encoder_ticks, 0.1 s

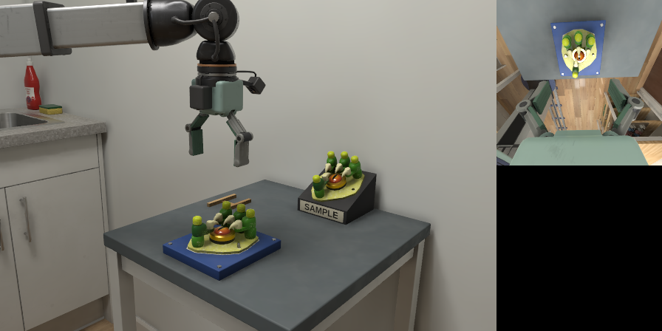R joints 50 94 133 132 0 -94 -50, 516 -553 173, 0 0 -100, 0 -100 0, 96. Torso joints 709. Base. Camera 1 -1083 366, 72 64 -27, 67 -74 1
2616,3118,133,132,2049,978,1479,96,709,0,0,2048

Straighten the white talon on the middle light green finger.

done
